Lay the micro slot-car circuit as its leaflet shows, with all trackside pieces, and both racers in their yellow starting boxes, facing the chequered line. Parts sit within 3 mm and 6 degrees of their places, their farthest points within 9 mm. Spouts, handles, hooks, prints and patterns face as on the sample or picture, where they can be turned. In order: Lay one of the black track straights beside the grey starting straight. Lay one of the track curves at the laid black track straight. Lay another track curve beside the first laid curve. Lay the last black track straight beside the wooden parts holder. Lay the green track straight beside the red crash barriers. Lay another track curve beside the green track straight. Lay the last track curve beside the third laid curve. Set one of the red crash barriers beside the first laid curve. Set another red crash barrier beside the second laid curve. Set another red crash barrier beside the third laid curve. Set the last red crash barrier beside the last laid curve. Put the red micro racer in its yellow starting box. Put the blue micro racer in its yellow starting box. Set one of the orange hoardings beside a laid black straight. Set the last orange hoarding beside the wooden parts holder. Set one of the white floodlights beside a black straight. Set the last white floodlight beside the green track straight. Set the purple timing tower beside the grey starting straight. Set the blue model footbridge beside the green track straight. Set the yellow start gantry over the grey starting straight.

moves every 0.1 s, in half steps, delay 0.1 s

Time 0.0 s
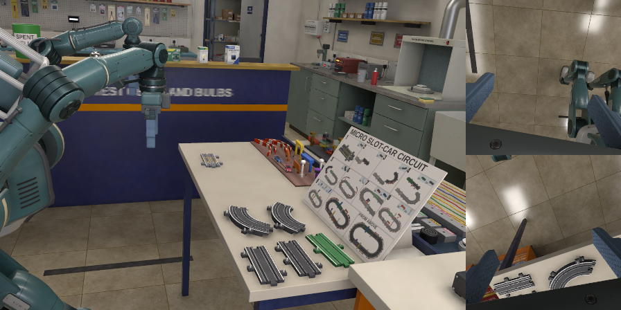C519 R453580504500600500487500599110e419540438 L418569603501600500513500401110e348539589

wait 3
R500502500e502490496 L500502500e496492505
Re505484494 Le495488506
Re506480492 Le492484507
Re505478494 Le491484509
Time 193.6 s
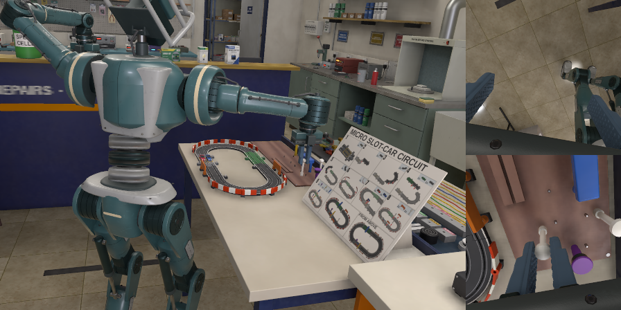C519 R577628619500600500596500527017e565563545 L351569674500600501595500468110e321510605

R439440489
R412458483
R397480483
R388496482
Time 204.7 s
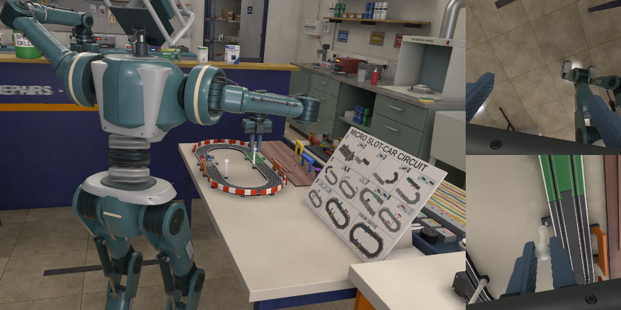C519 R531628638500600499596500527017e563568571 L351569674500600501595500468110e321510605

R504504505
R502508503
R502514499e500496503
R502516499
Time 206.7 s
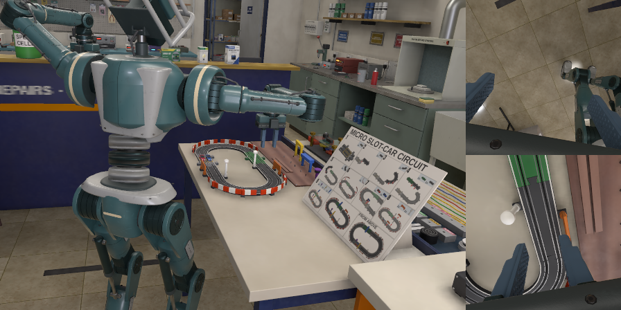C519 R548621631500600500596500527041e566563558 L351569674500600501595500468110e321511605

R598500454
R599500452
R599500452
R598502454
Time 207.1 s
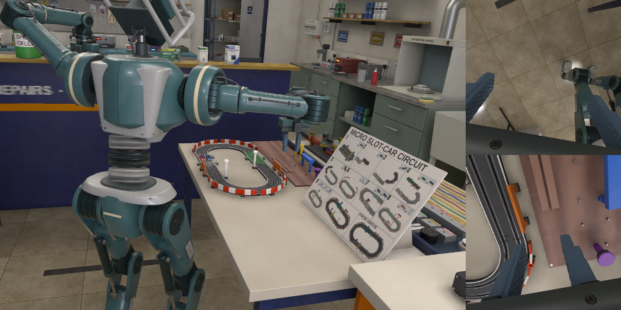C519 R569621621499600500596501527041e566562546 L351569674500600501595500468110e321511605

R596508455
R584524459
R569538465
R543542480
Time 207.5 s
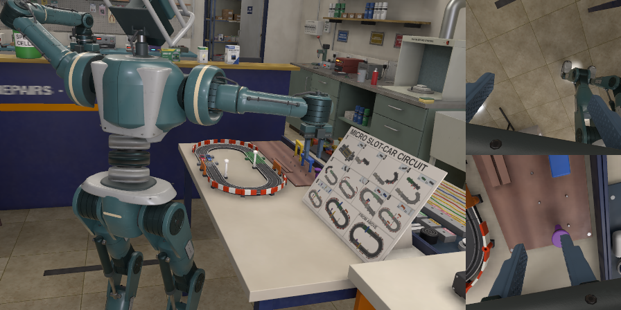C519 R585624613499600500596501527041e565561541 L351569674500600501595500468110e321511605

R520536493
R504522499
R500508500
hold
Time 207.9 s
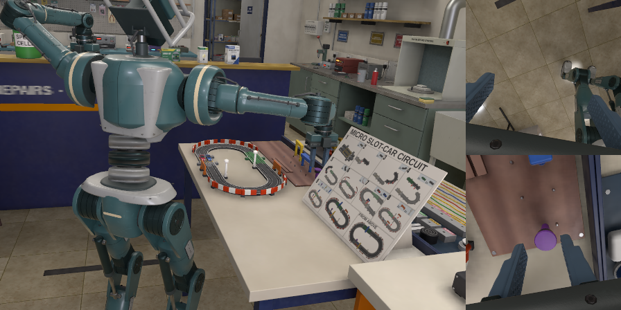C519 R590630611500600500596501527041e565562541 L351569674500600501595500468110e321511605

hold
R503514500
R506526501
R504530502
R501524502
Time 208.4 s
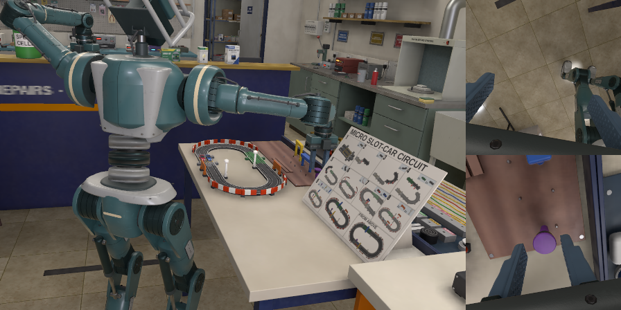C519 R590634611500600500596501527041e565563543 L351569674500600501595500468110e321511605

R500514500
hold
R500500500
R500500500502500499476
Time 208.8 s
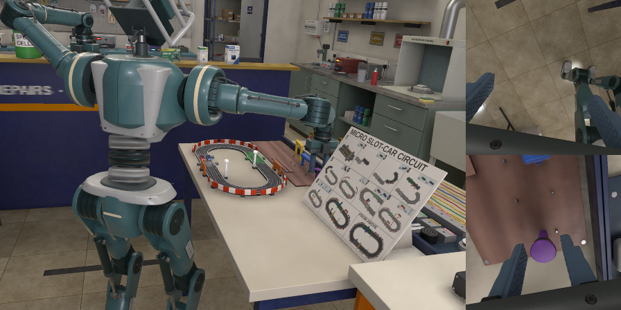C519 R590636611500600500596500527041e565564543 L351569674500600501595500468110e321511605

hold
hold
hold
hold
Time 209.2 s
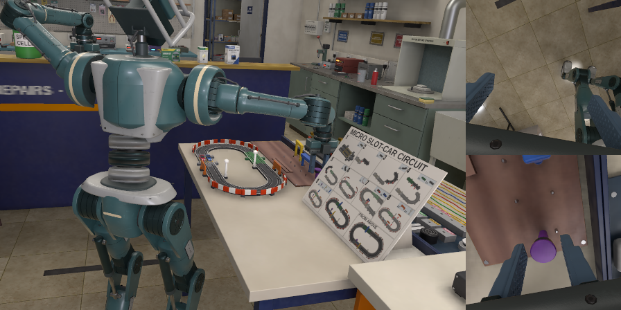C519 R590636611500600500596500527041e565563542 L351569674500600501595500468110e321511605

hold
hold
hold
hold
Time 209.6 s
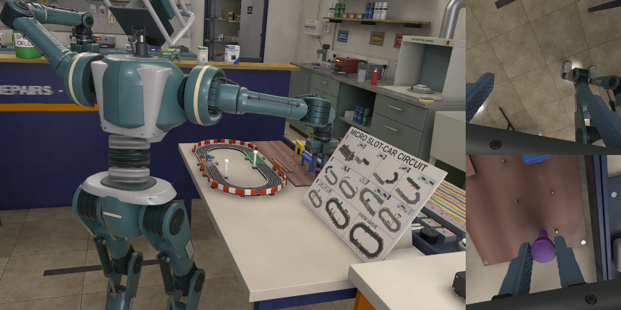C519 R590636611500600500596500527026e565563542 L351569674500600501595500468110e321511605

hold
R500480500
R500454500
R495426504
R486410508
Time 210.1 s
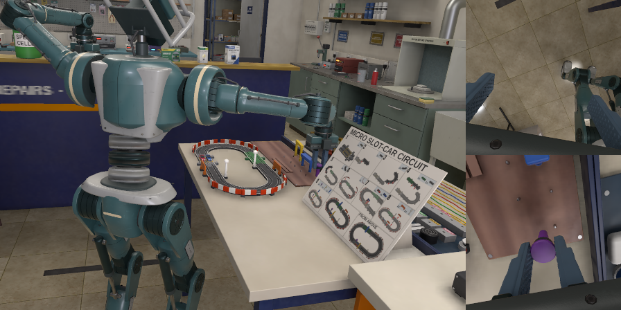C519 R590628611500600501596500527026e565562541 L351569674500600501595500468110e321511605

R463414518
R437430530
R416460541e505492524
R405484547e506496531
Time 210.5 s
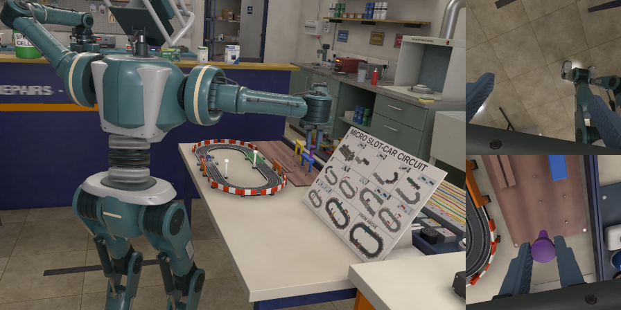C519 R578613617500600500596499527026e565560543 L351569674500600501595500468110e321510605

R402498549e504502542
R401500548e503506548
R401500548e503502553
R401500548e500502560
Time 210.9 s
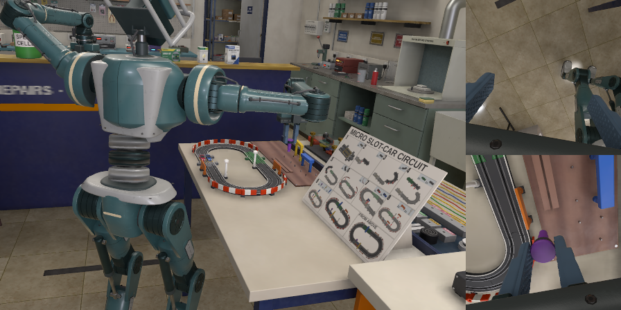C519 R557613627501600500596499527026e566561553 L351569674500600501595500468110e321510605

R402500549e496508568
R402500549e493510573
R402502549e487508580
R401500548501500502500
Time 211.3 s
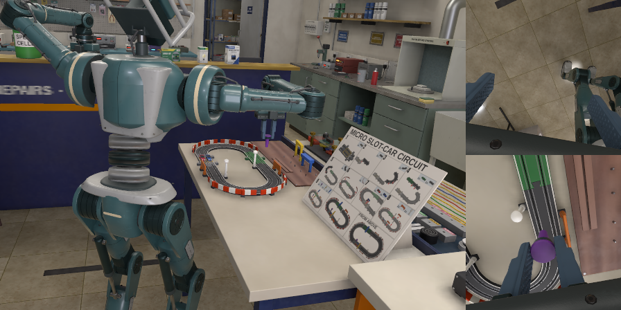C519 R539613636500600500596500527026e565562564 L351569674500600501595500468110e321510605

R401500548
R402500549
R402500549
R402500549
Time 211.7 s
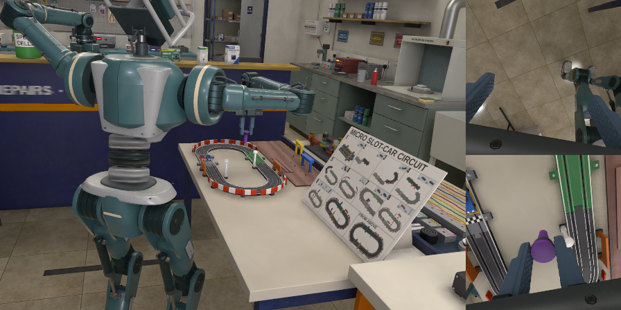C519 R516613648500600500596500527026e558564586 L351569674500600501595500468110e321510605

R402500549
R403504548
R408524544e444506572
R419546539
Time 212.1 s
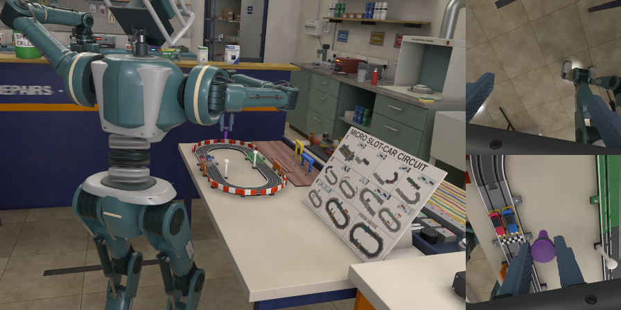C519 R495615658500600500596500527026e547565604 L351569674500600501595500468110e321510605

R445564527
R472574513
R491564504
R498544501
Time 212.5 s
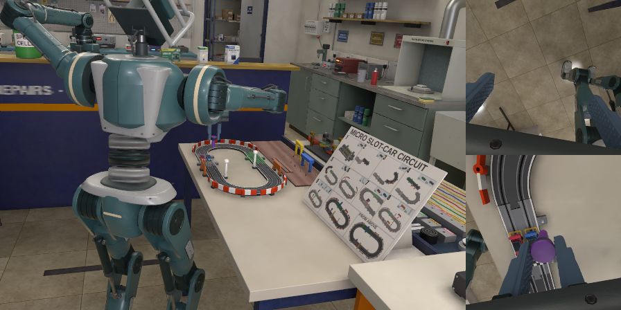C519 R487629662500600500596500527026e541571609 L351569674500600501595500468110e321510605

R500520500
hold
hold
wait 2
R500504503
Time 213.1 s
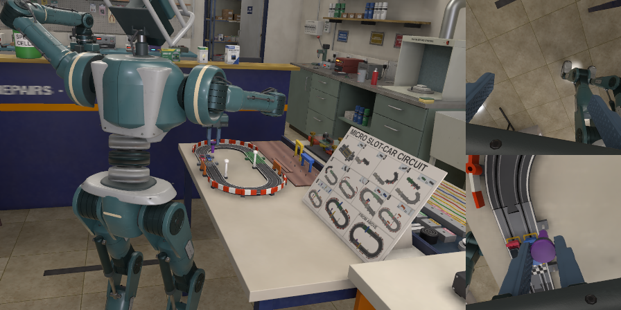C519 R487631662500600500596500527026e541573609 L351569674500600501595500468110e321510605

R499508506
R499508506
R501506504
R501510502
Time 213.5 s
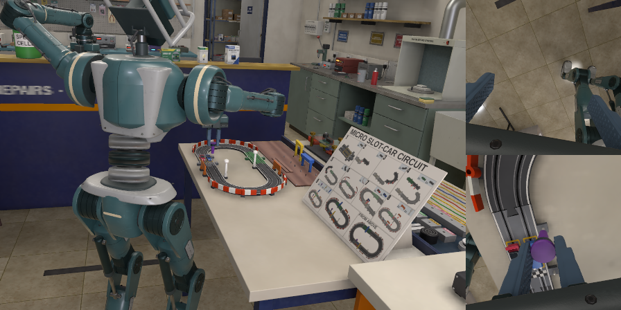C519 R487632663500600500596500527026e540573609 L351569674500600501595500468110e321510605

R500514500
R500518500
R500516500
R500510500
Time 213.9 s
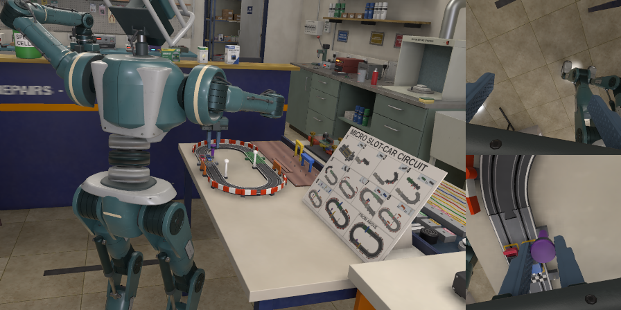C519 R487636663500600500596500527026e540575609 L351569674500600501595500468110e321510605

hold
hold
R500502500500500500511
hold
hold
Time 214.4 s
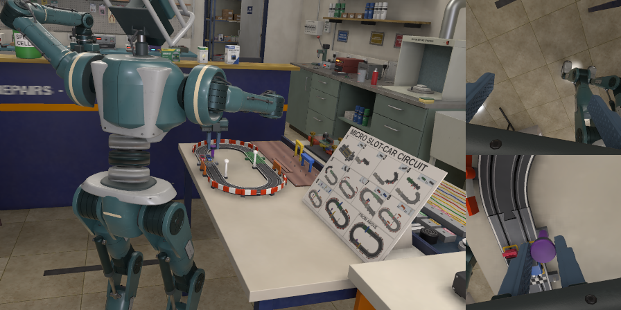C519 R487636663500600500596500527036e540575609 L351569674500600501595500468110e321510605

hold
R500486500
R503464500
R520446497
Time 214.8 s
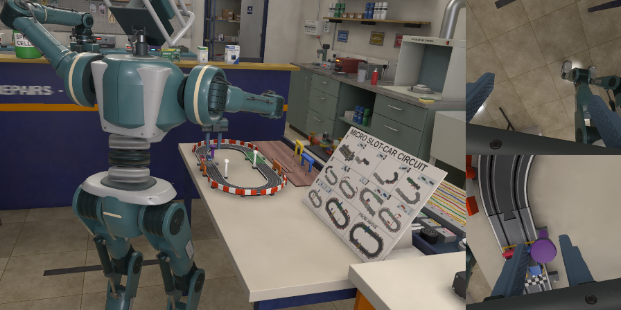C519 R487634663500600500596500527037e540573609 L351569674500600501595500468110e321510605

R550440490
R579452485500500500497
R598474481
R606492478
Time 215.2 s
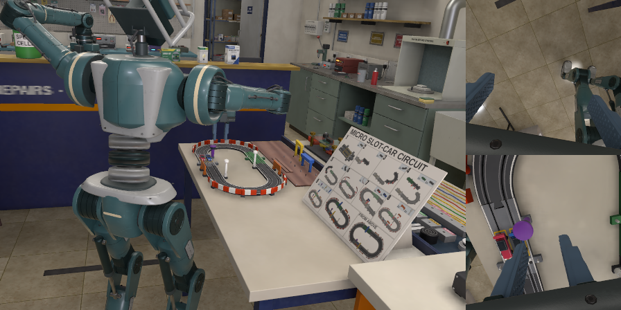C519 R499624661500600501596500527034e549568601 L351569674500600501595500468110e321510605

R609498478
R607500479
R607500479
R607502479
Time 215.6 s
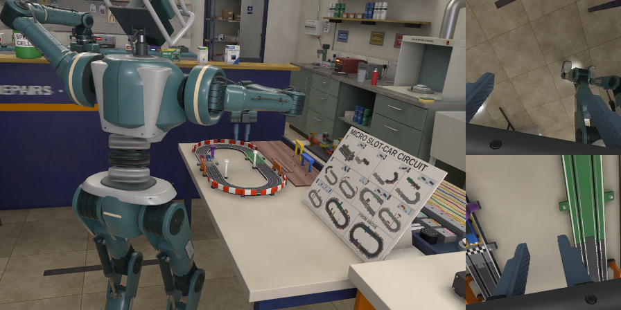C519 R522623656500600501596500527034e558567587 L351569674500600501595500468110e321510605

R609500478
R607500479
R607500479
R607502479
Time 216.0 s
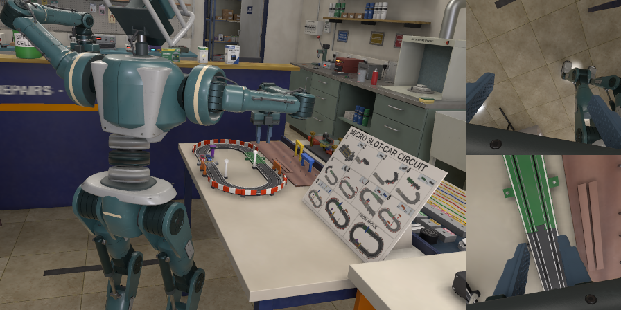C519 R545623651500600501596500527034e562566577 L351569674500600501595500468110e321510605

R607500479e510488470
R607500479499500498500
R609500478
R603508480
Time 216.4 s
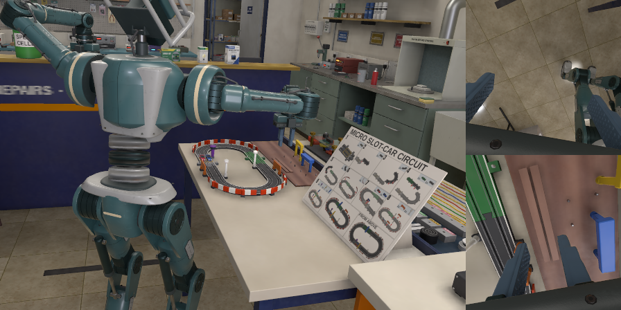C519 R568623647500600500596500527034e564565571 L351569674500600501595500468110e321510605

R592516483
R568524487
R540528493
R518524497
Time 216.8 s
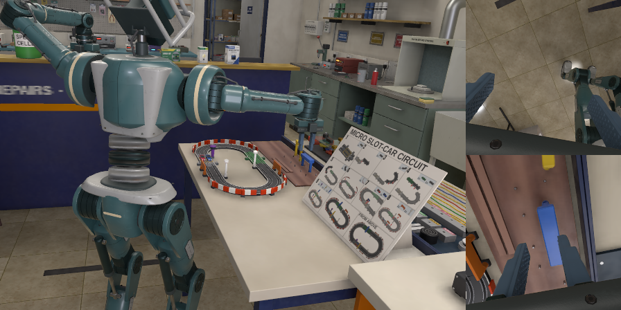C519 R585627643500600500596500527034e563566571 L351569674500600501595500468110e321510605

R504512499
hold
hold
R500500500
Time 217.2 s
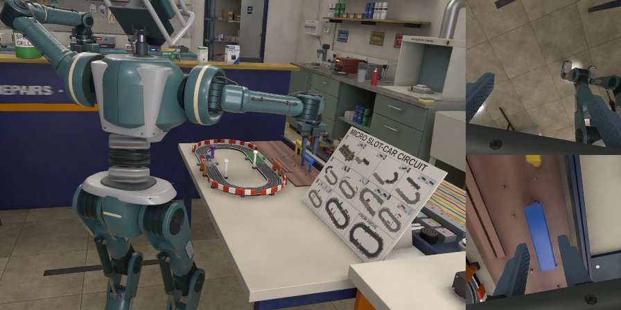C519 R586629643500600500596500527034e563567572 L351569674500600501595500468110e321510605

R500506500
R497516500500502500500
R496524501
R497524500
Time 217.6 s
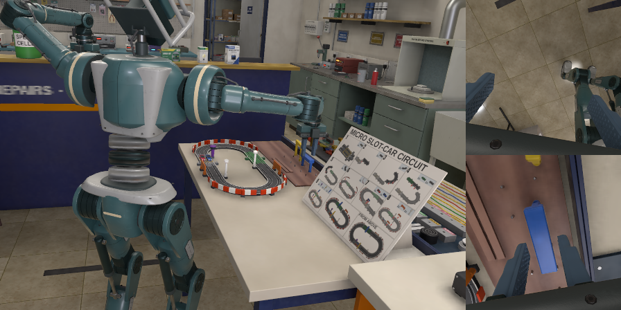C519 R586632643500600500597500526034e563568572 L351569674500600501595500468110e321510605

R500518500
R500516500
R498512501
hold
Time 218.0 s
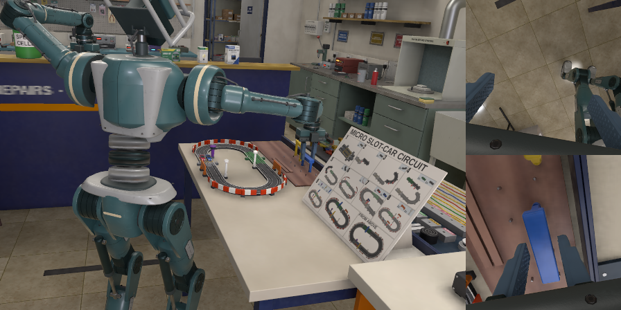C519 R586636643500600500597500526034e563569572 L351569674500600501595500468110e321510605

R500502500
R500500500500500500476
hold
hold
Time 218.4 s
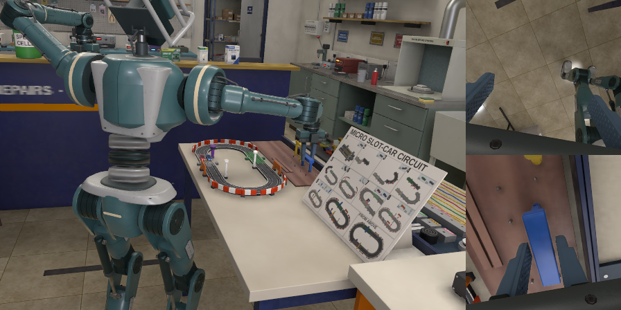C519 R586636643500600500597500526022e563569572 L351569674500600501595500468110e321510605

hold
hold
hold
R500480500500502500500
R496462501500504500500
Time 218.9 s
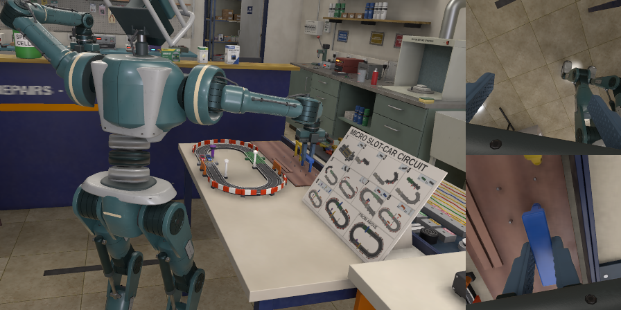C519 R585634643500600500597500525021e563568572 L351569674500600501595500468110e321510605

R485458506500516500500
R473466510498528501500
R464478515500536500500
R458488517500538500500
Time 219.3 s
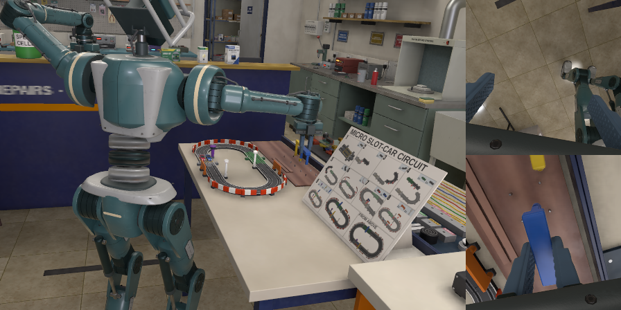C519 R580627645500600500600500508021e563566572 L351569674500600501595500468110e321510605

R458494517500538500500
R458496517500536500500
R455498517500536500500
R455500517500538500500
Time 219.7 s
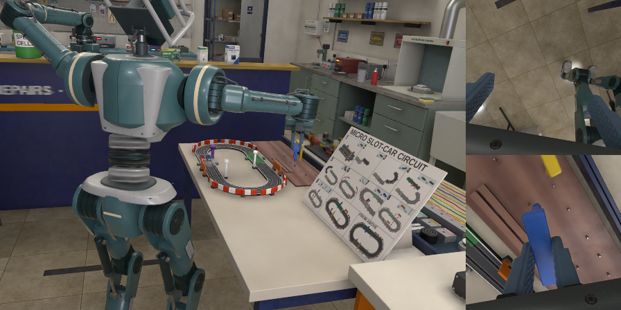C519 R571626649500600500598500481021e563566574 L351569674500600501595500468110e321510605

R458500517501538502500
R458500517501538502500e496496515
R456500518500536500500
R456500518500536500500
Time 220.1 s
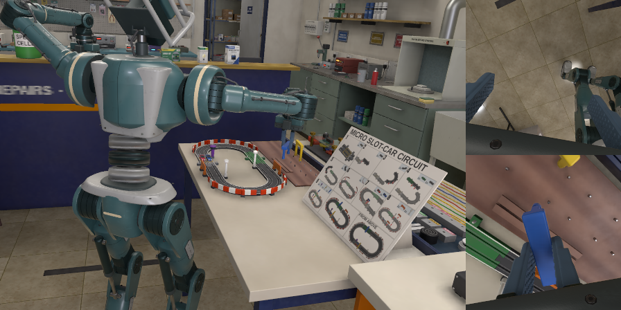C519 R562626652500600500589500455021e562566577 L351569674500600501595500468110e321511605

R456500515500538500500
R456500515500538500500
R458500517500538500500
R456500518498538501500
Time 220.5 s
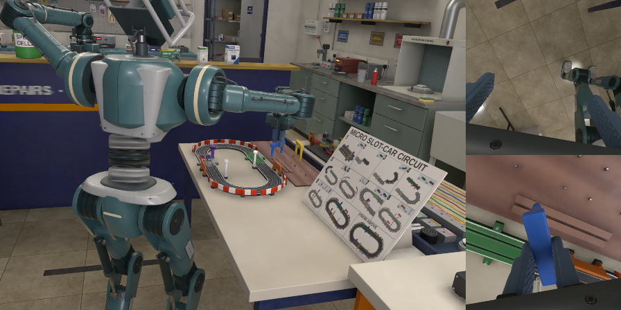C519 R553626656500600500574500433021e560567581 L351569674500600501595500468110e321510605

R458500517500538500500
R458502517500536500500
R458504517501536502500
R455506517501538502500
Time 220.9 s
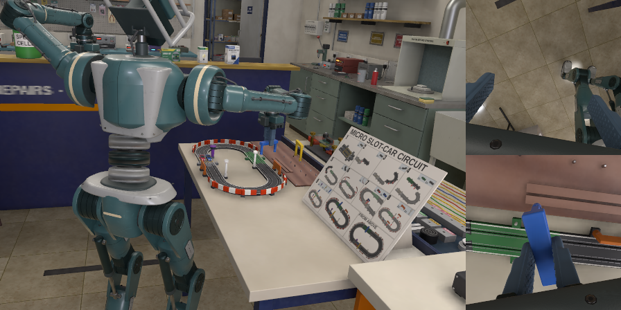C519 R544626660500600500553500415021e558568586 L351569674500600501595500468110e321510605

R458510517500538500500
R461514515500536500500
R471520512500528500500
R480524507500518500500
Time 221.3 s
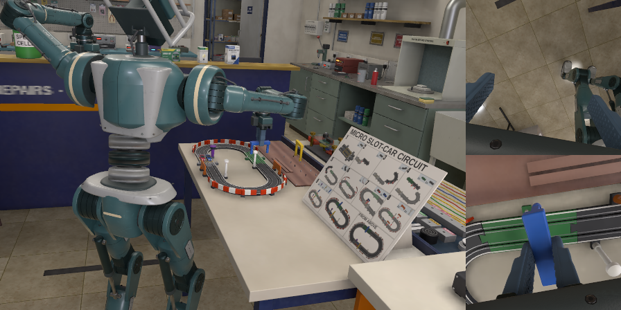C519 R536629663500600500531500405021e556570590 L351569674500600501595500468110e321510605

R492518503
hold
hold
hold
hold
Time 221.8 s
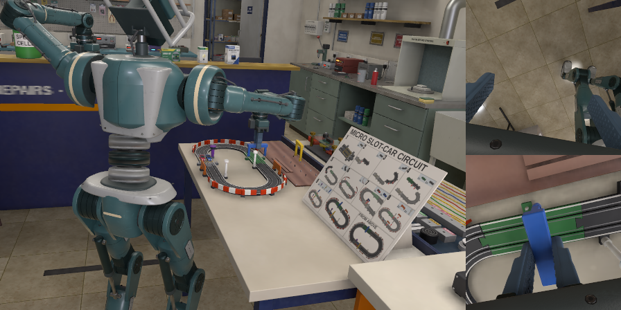C519 R535632663500600500527500404021e555571591 L351569674500600501595500468110e321510605

R496500511500502500500
R493502520
R493502520500502500500
R497502512
R499506506
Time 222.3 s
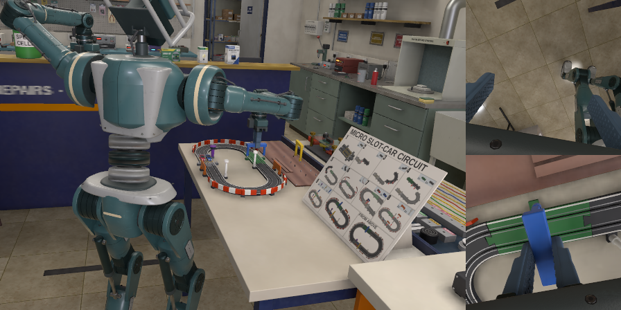C519 R534632666500600500526500403021e553572594 L351569674500600501595500468110e321511605

R498514501
R500518500
R500516500
R500510500
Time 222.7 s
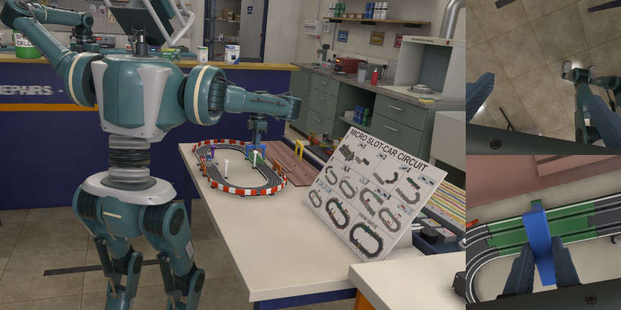C519 R534635667500600500526500403021e553573594 L351569674500600501595500468110e321511605

hold
hold
R500502500500500500510
hold
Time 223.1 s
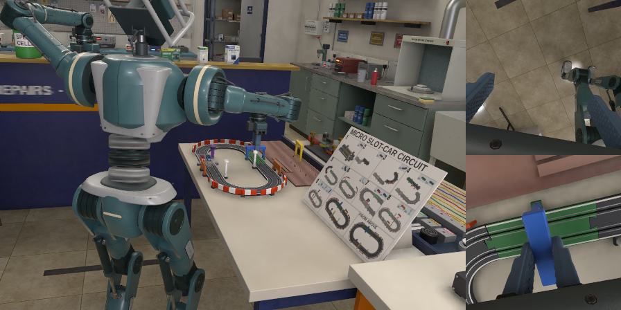C519 R534635667500600500526500403024e553573594 L351569674500600501595500468110e321510605

hold
hold
R500488500
R502464499500496500500
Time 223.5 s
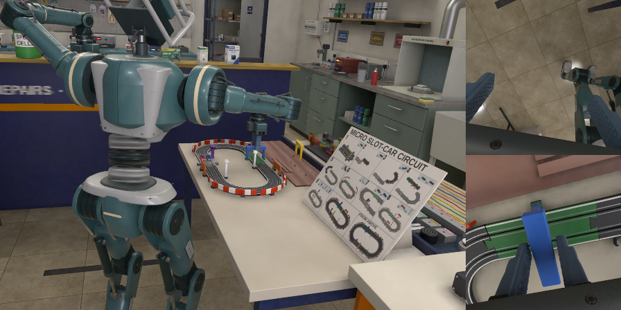C519 R534635667500600500526500403031e553573594 L351569674500600501595500468110e321511605

R507444500500486500500
R513436498500474500500
R525440494500466500500
R540448490500462500500
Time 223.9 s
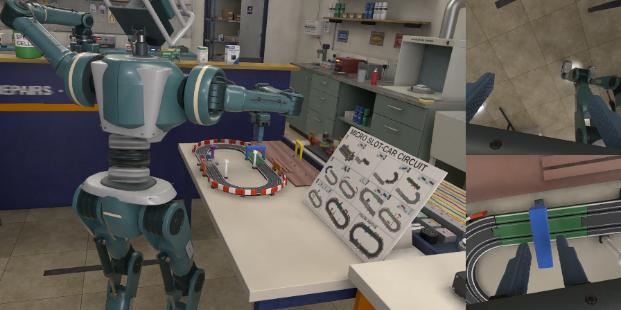C519 R536623666500600500541500409031e554568593 L351569674500600501595500468110e321510605

R550458487500460500500
R556470485500460500500
R561478484500460500500
R565484483500462500500
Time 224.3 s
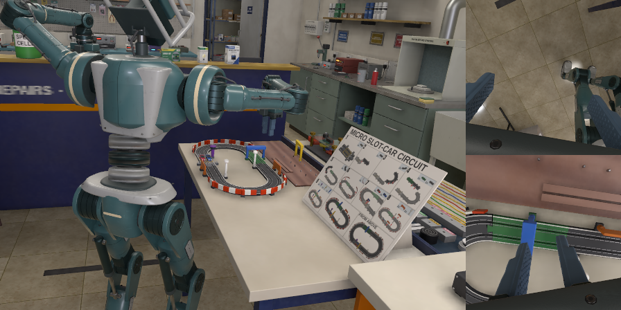C519 R548615663500600500566501425031e557564588 L351569674500600501595500468110e321511605

R565488483499462498500
R565488483499460498500
R565488483500460500500
R565488483500462500500
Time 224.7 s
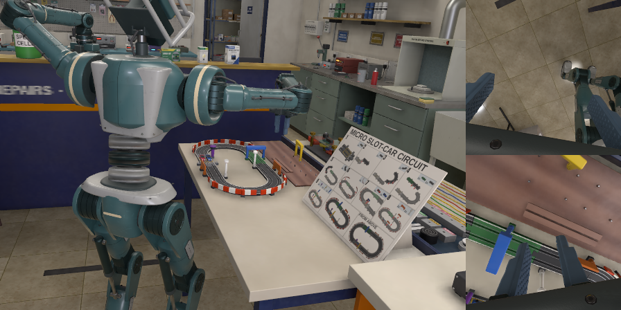C519 R562613659500600500584500446031e559563584 L351569674500600501595500468110e321511605

R565490483500462500500
R565488483500460500500
R565488483500460500500
R565488483502460499500
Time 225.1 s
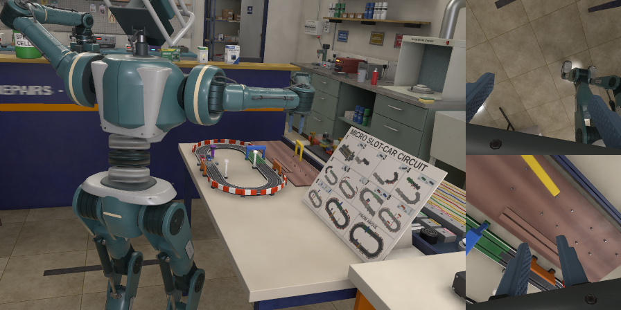C519 R575610656499600500596501472031e560561582 L351569674500600501595500468110e321511605

R565492483502460499500
R565498483499460498500
R556506485499468498500
R540516490500478500500
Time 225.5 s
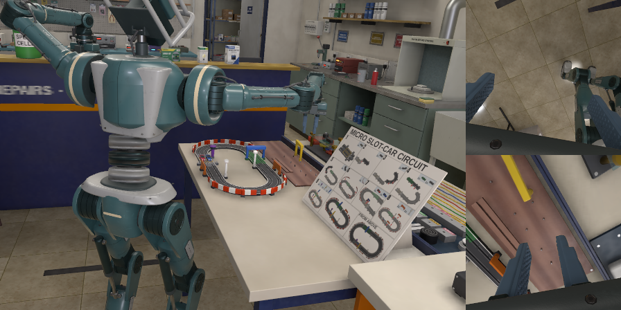C519 R587609653500600500600500497031e560560583 L351569674500600501595500468110e321511605

R521518494500488500500
R509512498
hold
R500500500
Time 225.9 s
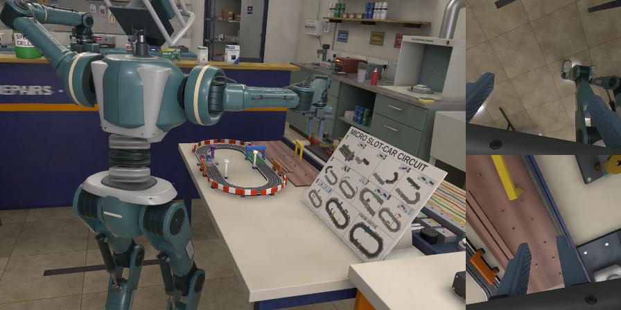C519 R592612652500600500600500504031e560561584 L351569674500600501595500468110e321511605

hold
B504502504
B515507515
B526513526
B530515530
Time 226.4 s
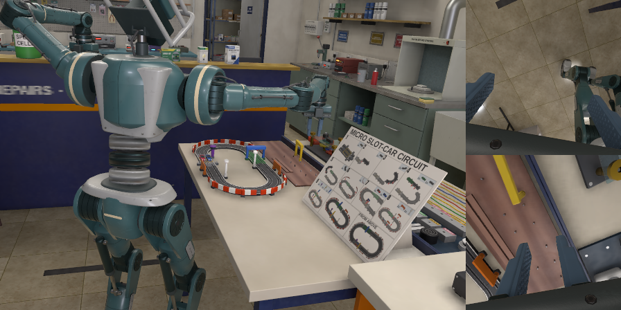C519 R589612659500600501600500507031e558561594 L348568675500600501596500470110e318510607

B523511523
hold
hold
hold
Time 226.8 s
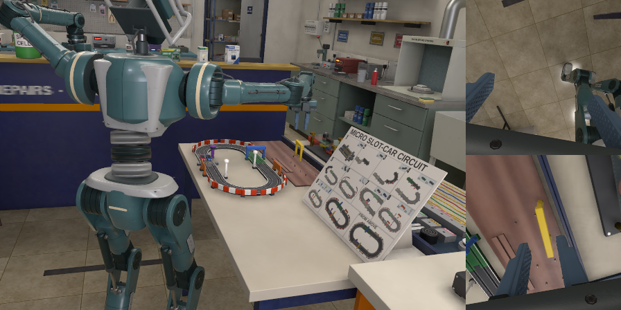C519 R582612678500600500599500512031e556561607 L340569680500600500597500476110e316511609

hold
hold
hold
hold
